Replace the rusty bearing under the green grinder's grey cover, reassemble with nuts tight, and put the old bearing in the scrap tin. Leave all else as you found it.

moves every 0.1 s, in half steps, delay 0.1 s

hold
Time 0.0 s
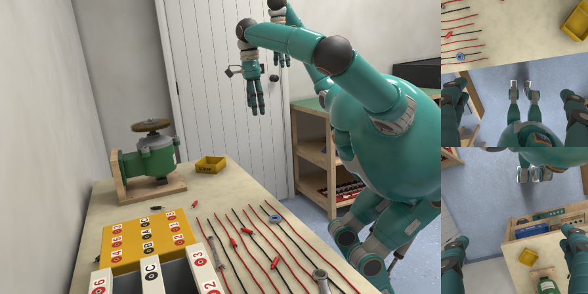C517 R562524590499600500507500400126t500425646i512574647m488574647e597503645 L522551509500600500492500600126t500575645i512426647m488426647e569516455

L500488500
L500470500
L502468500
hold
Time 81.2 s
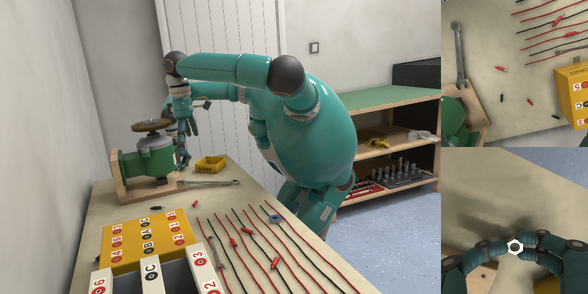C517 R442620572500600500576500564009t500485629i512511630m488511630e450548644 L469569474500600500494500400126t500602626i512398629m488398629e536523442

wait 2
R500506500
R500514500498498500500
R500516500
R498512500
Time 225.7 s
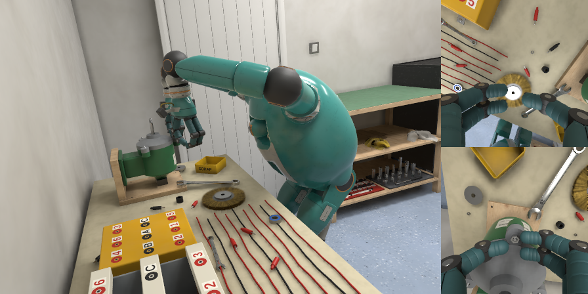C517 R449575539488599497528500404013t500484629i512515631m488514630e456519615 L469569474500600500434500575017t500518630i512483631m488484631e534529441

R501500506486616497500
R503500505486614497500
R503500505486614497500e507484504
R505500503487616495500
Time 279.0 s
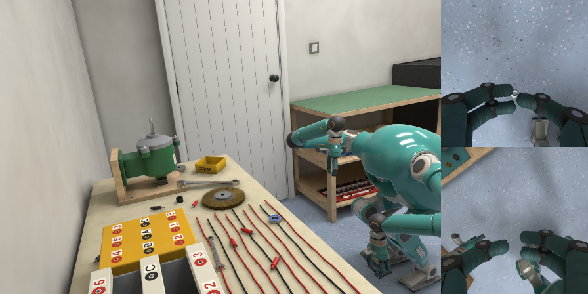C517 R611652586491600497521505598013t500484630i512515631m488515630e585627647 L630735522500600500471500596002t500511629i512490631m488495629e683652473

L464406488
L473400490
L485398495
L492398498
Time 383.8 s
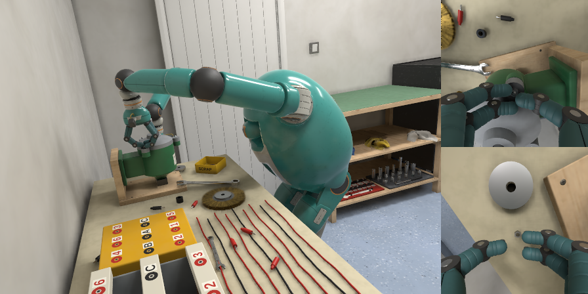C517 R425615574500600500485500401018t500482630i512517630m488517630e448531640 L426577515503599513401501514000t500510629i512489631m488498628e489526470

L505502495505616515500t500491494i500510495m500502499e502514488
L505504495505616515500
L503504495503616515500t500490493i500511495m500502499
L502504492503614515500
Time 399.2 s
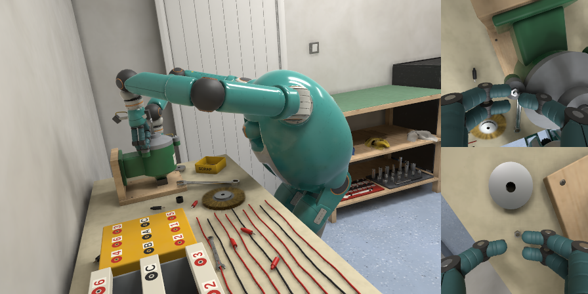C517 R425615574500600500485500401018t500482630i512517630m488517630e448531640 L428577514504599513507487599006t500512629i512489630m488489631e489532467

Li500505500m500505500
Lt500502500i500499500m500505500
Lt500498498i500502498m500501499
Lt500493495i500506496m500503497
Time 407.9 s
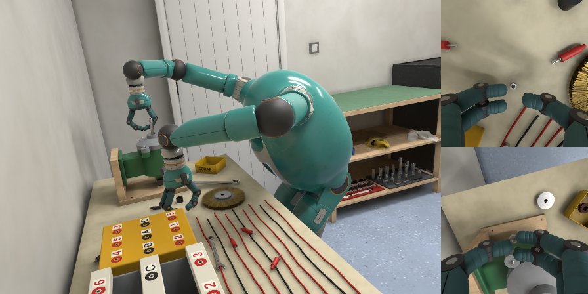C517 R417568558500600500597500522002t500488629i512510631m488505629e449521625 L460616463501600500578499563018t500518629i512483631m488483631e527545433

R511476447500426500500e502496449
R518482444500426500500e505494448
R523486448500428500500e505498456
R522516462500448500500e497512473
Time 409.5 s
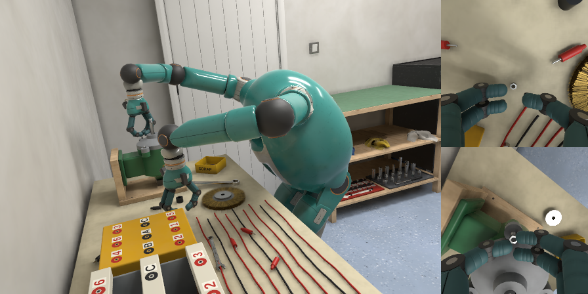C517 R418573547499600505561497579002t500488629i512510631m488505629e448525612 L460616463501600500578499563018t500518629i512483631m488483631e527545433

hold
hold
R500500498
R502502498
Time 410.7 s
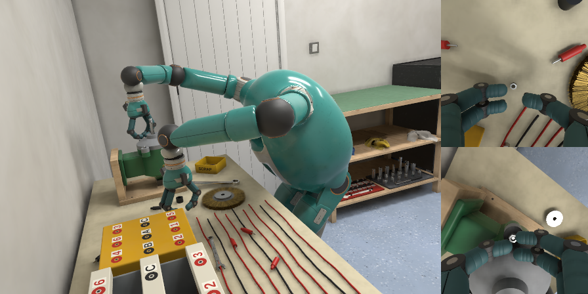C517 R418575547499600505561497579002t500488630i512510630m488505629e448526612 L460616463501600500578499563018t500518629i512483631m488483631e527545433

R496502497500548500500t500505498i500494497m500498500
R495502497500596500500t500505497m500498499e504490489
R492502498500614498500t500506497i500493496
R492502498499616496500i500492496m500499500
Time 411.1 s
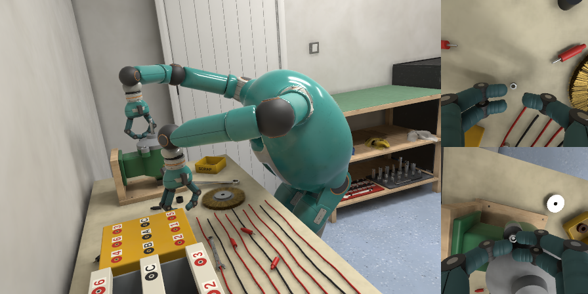C517 R418575546502600504590497544001t500489630i512510631m488504628e448525611 L460616463501600500578499563018t500518629i512483631m488483631e527545433

R492502500499618494500m500499500e502498500
R491502502500618492500e503496507
R493502505500616492500e500496512
R495502505502616492500
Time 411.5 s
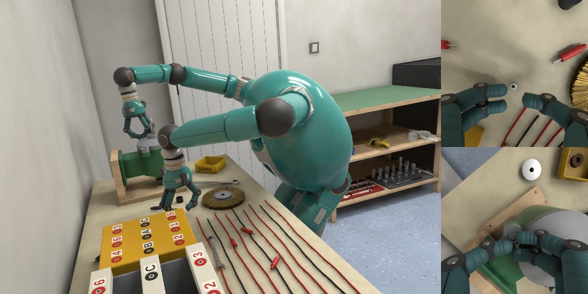C517 R416575546509600498591491460000t500489630i512510631m488503628e449524610 L460616463501600500578499563018t500518629i512483631m488483631e527545433

R494504507504616493500e501490515
R496504507506616493500e505484517
R498504508507616493500e505484517
R500504508507616493500e505484517
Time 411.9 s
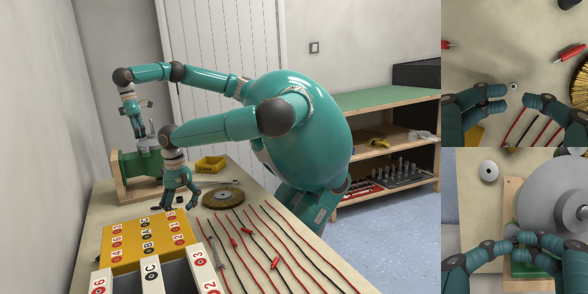C517 R415575547511599492527490404000t500489630i512510631m488503628e449522613 L460616463501600500578499563018t500518629i512483631m488483631e527545433

R502502509507616493500e507480518
R503502507507616493500e511476517
R505502507507616493500
R505502505507616493500
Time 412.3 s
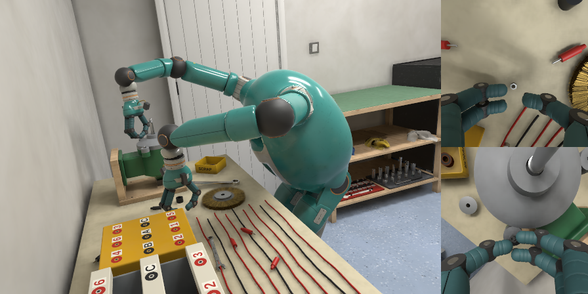C517 R415575548508599489444495417000t500489630i512510631m488503628e450518617 L460616464501600500578499563018t500518629i512483631m488483631e527545433

R505502505507616493500e515470505
R507502504507616495500
R508502502509616496500
R506502501509616494500e519470486
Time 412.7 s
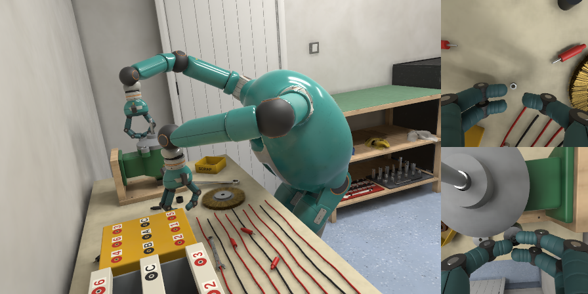C517 R417575549503599490400503500000t500489630i512510631m488503628e454511618 L460616463501600500578499563018t500518629i512483631m488483631e527545433

R506502499507616493500
R505502497507616493500
R505502497507614493500
R503502495507612495500e503498484
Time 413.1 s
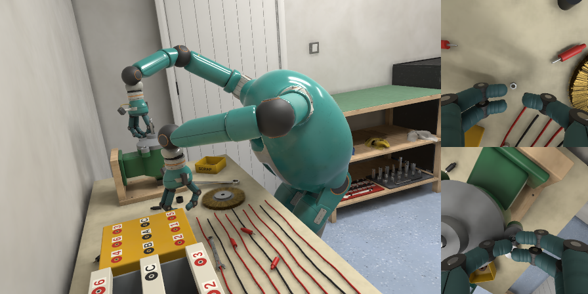C517 R418575549502600494435506576000t500489630i512510631m488503628e458506614 L460616463501600500578499563018t500518629i512483631m488483631e527545433

R501502494507614495500e494510489
R501502494507610493500t500505497i500494497
R499502496505572495500t500502499i500498499
R498502500502528498500t500499500i500501500m500501500
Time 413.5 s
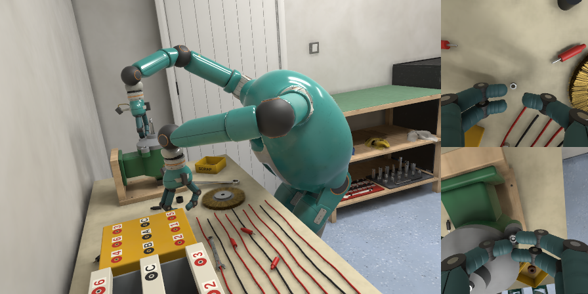C517 R419575547503600497502503600000t500489630i512510631m488503628e458506611 L460616463501600500578499563018t500518629i512483631m488483631e527545433

Rt500498500i500502500m500502500
Rt500496500i500504500m500504500
Rt500495500i500505500m500505500
Rt500495500m500508501
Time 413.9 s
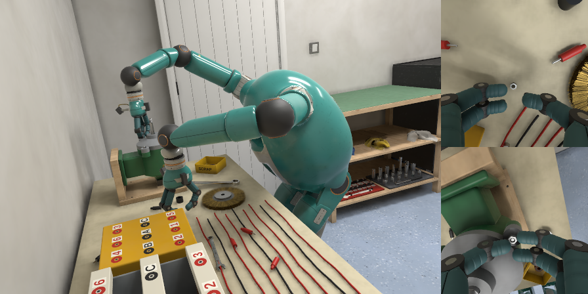C517 R418575548503600497504503600005t500486630i512512631m488505628e458506611 L460616463501600500578499563018t500518629i512483631m488483631e527545433

Rt500498499i500502500m500508502
Rt500500499
hold
Rt500501500m500502501
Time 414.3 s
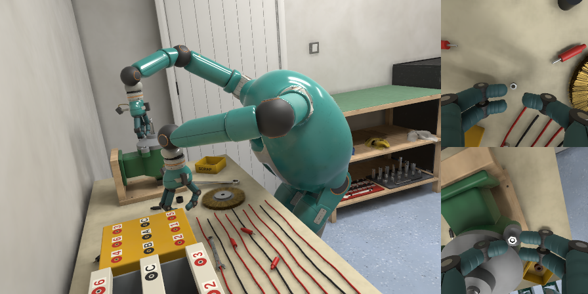C517 R418575548503600497504503600013t500484629i512514631m488514630e458506611 L460616463501600500578499563018t500518629i512483631m488483631e527545433

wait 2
R489498496495454497500
R479496494489406496500
R482498496488388498500
R496498497491386502500e487522503
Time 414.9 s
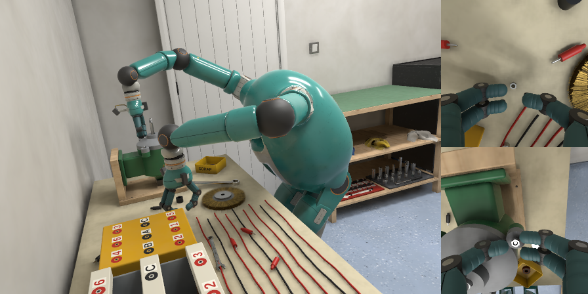C517 R416575547506600494471507595013t500484630i512514631m488514630e455511611 L460616463501600500578499563018t500518629i512483631m488483631e527545433

R505498495493386507500
R507500495493388507500
R504502499493386507500e492514509
R504500499491386506500
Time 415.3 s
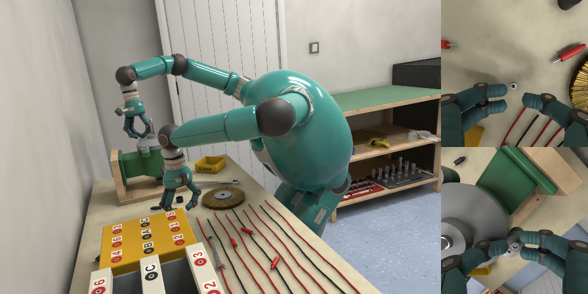C517 R417575546507600494405508531013t500484630i512514631m488514630e452516613 L460616463501600500578499563018t500518629i512483631m488483631e527545433

R506498499491388506500
R505502503493388505500e494514509
R503500505493386507500
R504500503493386507500
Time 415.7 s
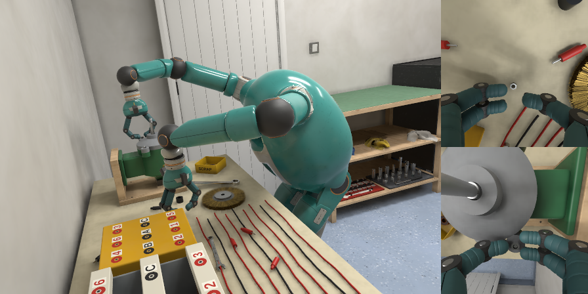C517 R418575546507600494409504459013t500484630i512514631m488514630e450519615 L460616463501600500578499563018t500518629i512483631m488483631e527545433

R503500505491388504500e493514507
R503502505491388504500
R501500506491386506500
R501502506492386509500e494514509
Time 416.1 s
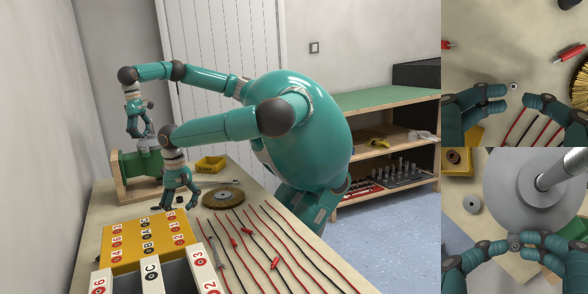C517 R418575548507599493481495402013t500484630i512514631m488514630e448523617 L460616463501600500578499563018t500518629i512483631m488483631e527545433

R499502506492388509500
R497500504493388507500
R495500503491386506500e495512503
R495502503491386506500
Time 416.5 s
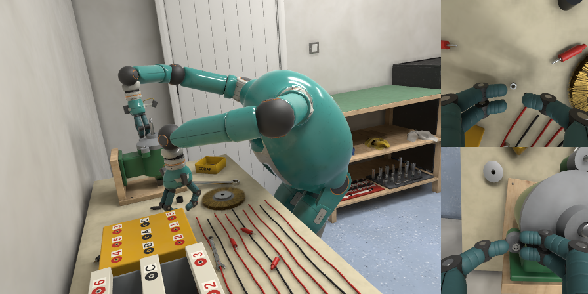C517 R418575549507600493552491415013t500484630i512514631m488514630e447526618 L460616463501600500578499563018t500518629i512483631m488483631e527545433

R495502503493388507500
R496502501493388507500e495514495
R494502499491386506500
R495504497490386508500
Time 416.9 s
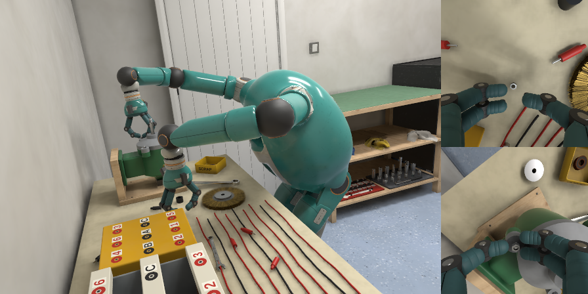C517 R417575549508599493600492494013t500484630i512514631m488514630e446530618 L460616463501600500578499563018t500518629i512483631m488483631e527545433

R495506497490386508500e497510495
R496504497493394507500t500505500i500496500m500496500
R498500498495434505500i500495500m500495500
R498500500498476502500t500505500i500495500
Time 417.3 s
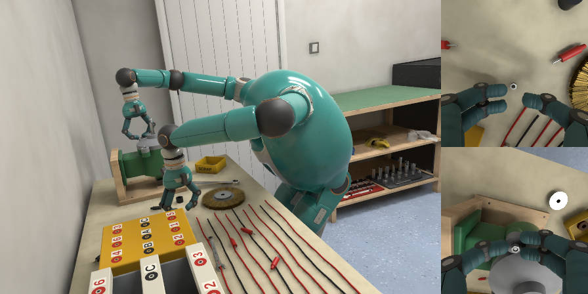C517 R416576549508599493578499562012t500485630i512514631m488514631e445532617 L460616463501600500578499563018t500518629i512483631m488483631e527545433

Rt500504500i500495500m500500499
Rt500504500i500495500m500501500
R500502500t500499500i500495500
Rt500501498i500499499m500496499
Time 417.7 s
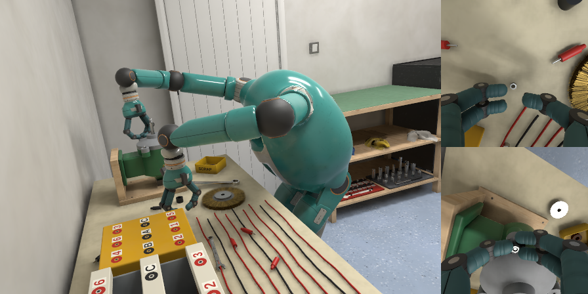C517 R415576549508599492571500570003t500490630i512508631m488512631e445532617 L460616463501600500578499563018t500518629i512483631m488483631e527545433

Rt500505495i500496496m500492496
Rt500510492i500494494m500489494
Rt500507495i500496497m500492496
R500500500500508500500t500504498i500500501m500495498
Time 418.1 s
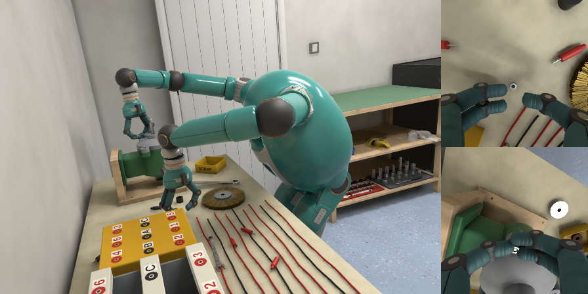C517 R415576549508599492571500570000t500491628i512502627m488510630e445532617 L460616463501600500578499563018t500518629i512483631m488483631e527545433

R502498500503546496500
R504498503507586493500e503490505
R505500503509606494500t500504498m500494498
R506500501509610494500t500505498i500499500e505482505
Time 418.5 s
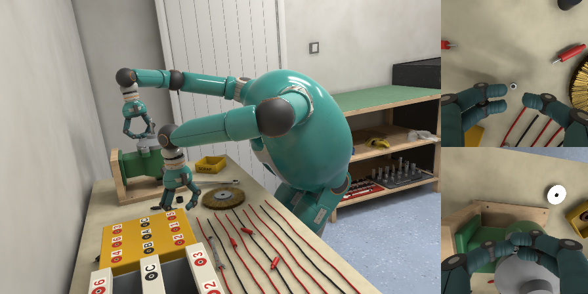C517 R416576549508599492594495534000t500491629i512503628m488511630e445531618 L460616464501600500578500563018t500518629i512483631m488483631e527545433

R506500501508610491500t500506497i500498499m500492497
R504500499508610491500t500507496i500497498m500491496
R505500497510610492500e505486497
R503502496509612494500t500504497i500500499m500492496
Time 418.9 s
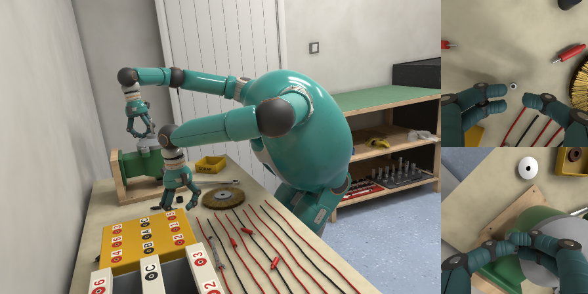C517 R418576549508599492583489445000t500492629i512502628m488511631e447528619 L460616464501600500578499563018t500518629i512483631m488483631e527545433

R501502494509612494500t500502498i500502501m500495497
R501502494510612492500t500501499i500503502e506484493
R499502494510612492500
R499502494512610492500
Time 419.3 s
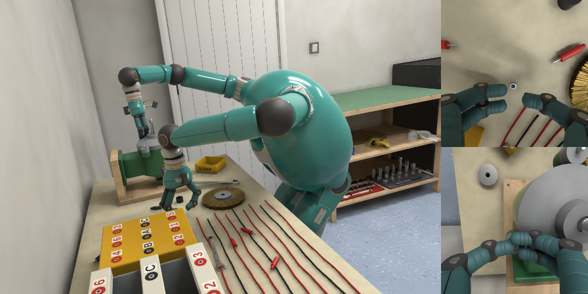C517 R418576548508599492514491401000t500491629i512503628m488511631e448524618 L460616463501600500578500563018t500518629i512483631m488483631e527545433

R499502496509610494500e505482487
R497502495509610494500
R497500495510610492500
R495500495510610492500e508486489
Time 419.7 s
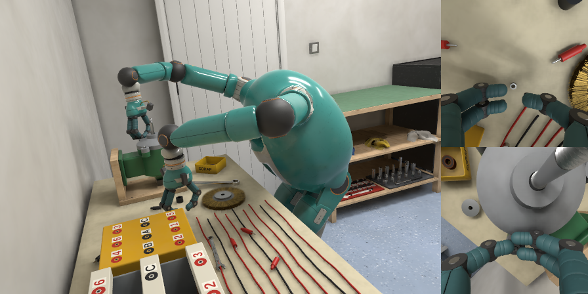C517 R418576547508599493445498416000t500491629i512504629m488510630e449522617 L460616463501600500578499563018t500518629i512483631m488483631e527545433

R495500497509612494500
R494502499509612494500e508482491
R494502499507610493500
R494502501507610493500
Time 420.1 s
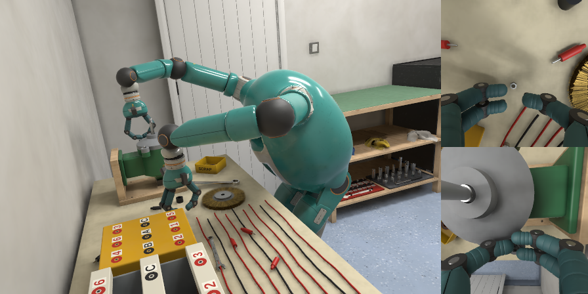C517 R417576546508599493400507494000t500490629i512505629m488509630e451518614 L460616463500600500578500563018t500518629i512483631m488483631e527545433

R493502503508610491500e508484491
R493502503510610492500
R493502503509610494500
R493502503509610494500e509484494
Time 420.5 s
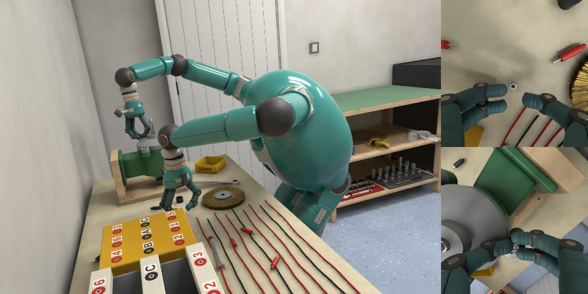C517 R416576546509599492422511562000t500490630i512505629m488509631e452516613 L460616463501600500578499563018t500518629i512483631m488483631e527545433

R495502505509610494500t500504498i500499500m500497499
R495502505509610494500e512480492
R496502507509612494500
R498502508509604494500t500503499m500498499
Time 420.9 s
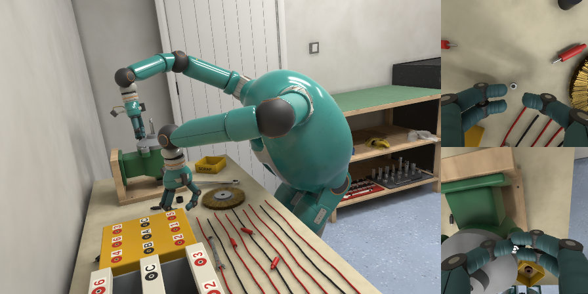C517 R415576547508599492504508600000t500490630i512504629m488509631e455511611 L460616463501600500578499563018t500518629i512483631m488483631e527545433

R499502506505564495500t500501500m500499500
Rt500499500i500501500m500501500
R498502502500504500500t500497500i500503500m500502500
Rt500496500i500505500m500503500
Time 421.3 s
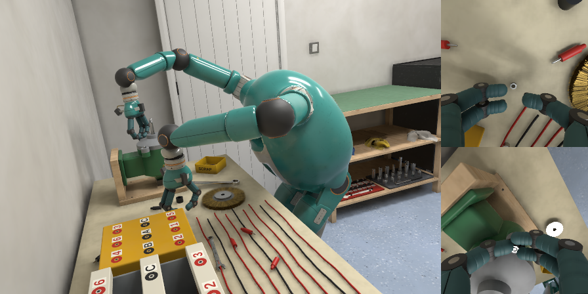C517 R415576548508599492533505594001t500489630i512504629m488511631e455510611 L460616463501600500578499563018t500518629i512483631m488483631e527545433

R500500500t500495500i500506500m500504499
Rt500495500i500508501m500505500
Rt500496500m500502500
Rt500499500
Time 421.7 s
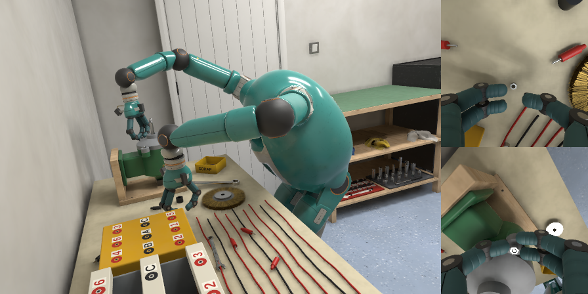C517 R415576548507599492532505594013t500484630i512512630m488515631e455510611 L460616463501600500578499563018t500518629i512483631m488483631e527545433

hold
Rt500501500i500501500
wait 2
R501498496498450502500e499504496
R501496494493402505500
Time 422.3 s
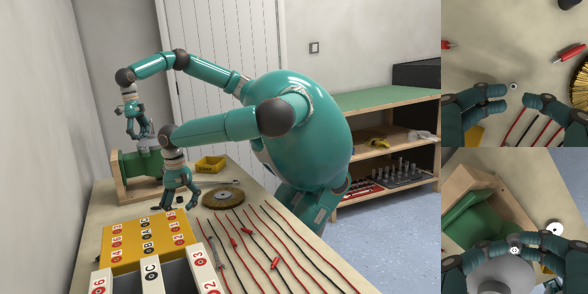C517 R415576548508599492528506596013t500484630i512514630m488515631e455510611 L460616463501600500578499563018t500518629i512483631m488483631e527545433

R501496494490386508500
R501498496490384508500e490518508
R503498496490382508500
R505500495490384508500e491516504
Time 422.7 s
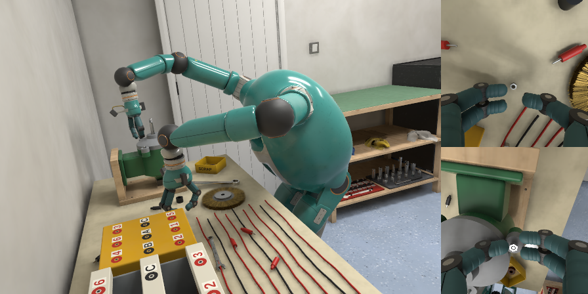C517 R416575547508599492437511577013t500484630i512514630m488515631e453514612 L460616464501600500578499563018t500518629i512483631m488483631e527545433

R507500497490384508500
R507500497490384508500e492514509
R506500499490384508500
R506500501490384508500
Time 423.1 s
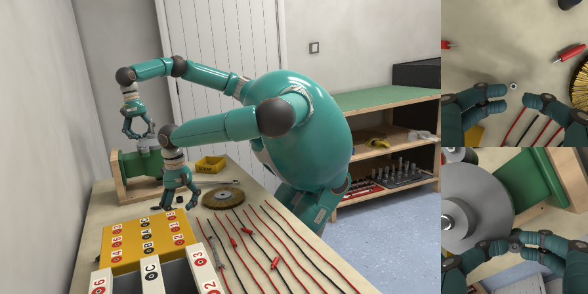C517 R417575546508599492401509511013t500484630i512514630m488515631e451517614 L460616463501600500578500563018t500518629i512483631m488483631e527545433

R505502503493384507500e494514507
R504500503493384507500
R504498503490384508500
R503500505488384508500e493514513
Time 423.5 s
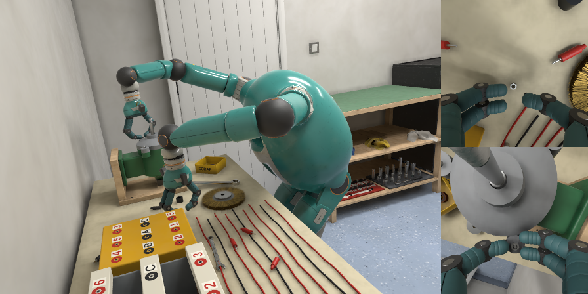C517 R418575547508599493435499424013t500484630i512514630m488515631e449521616 L460616463501600500578499563018t500518629i512483631m488483631e527545433

R503500507490384508500
R501500506490382508500
R499502504490382508500e493516505
R497502504490384508500
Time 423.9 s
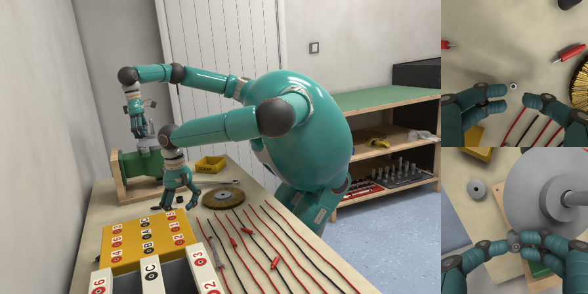C517 R418575548508599492518491402013t500484630i512514630m488515631e448525618 L460616463501600500578499563018t500518629i512483631m488483631e527545433

R497502505490384508500
R497504505490384508500e495516505
R495504503490384508500
R496504501490392508500t500504500i500496500m500496500e496510499
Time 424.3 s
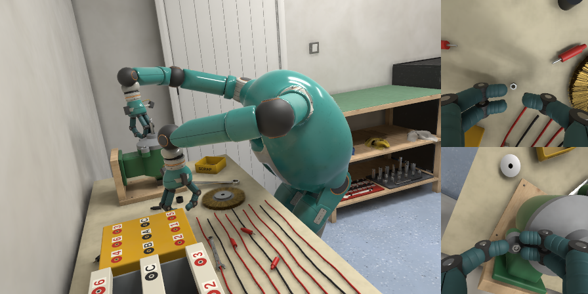C517 R417576549508599492586489451013t500484630i512514630m488514631e446529619 L460616463501600500578499563018t500518629i512483631m488483631e527545433

R496504499495432505500t500505500i500495500m500495500
R500502500500474502500t500505500m500495500
Rt500504500i500495500m500500499
Rt500504500i500495500m500501500
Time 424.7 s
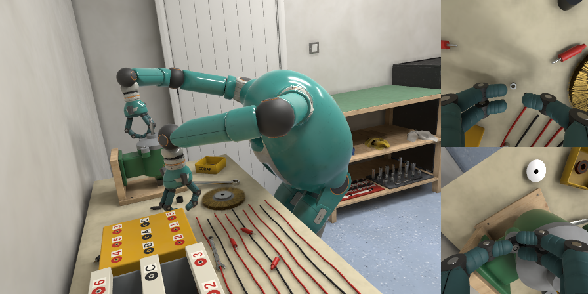C517 R417576549508599492598490480004t500489630i512509630m488511631e446529619 L460616463501600500578499563018t500518629i512483631m488483631e527545433

Rt500499500i500495500
Rt500501498i500499499m500497499
Rt500501498i500500499m500496498
R500502500500508500500t500503499i500500499m500495499
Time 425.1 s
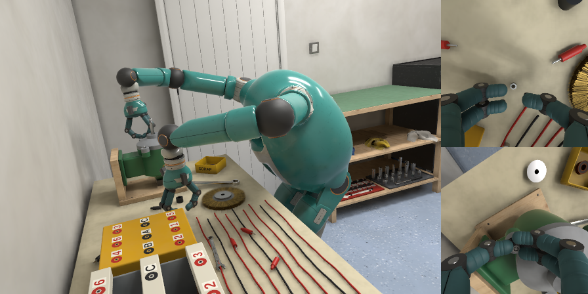C517 R417576549508599492598490480002t500490629i512506630m488512630e446529619 L460616463501600500578499563018t500518629i512483631m488483631e527545433

R502502500503546496500t500503499m500496499
R504500499507586493500
R503502496509606494500e505482497
R501502494511610494500i500499500
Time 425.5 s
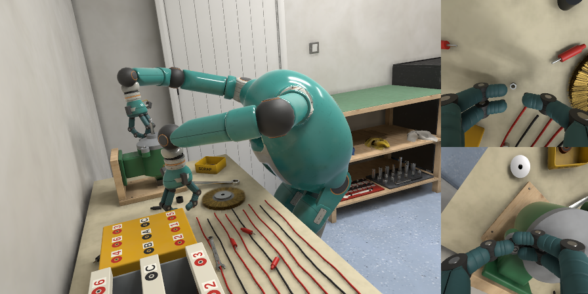C517 R418576549509599492580488442001t500491630i512506629m488511631e446529619 L460616464501600500578499563018t500518629i512483631m488483631e527545433

R501502496510610492500t500503498m500495498
R501502496510610492500e505486495
R499502496510610492500t500504497i500499499m500494497
R499502494510608492500
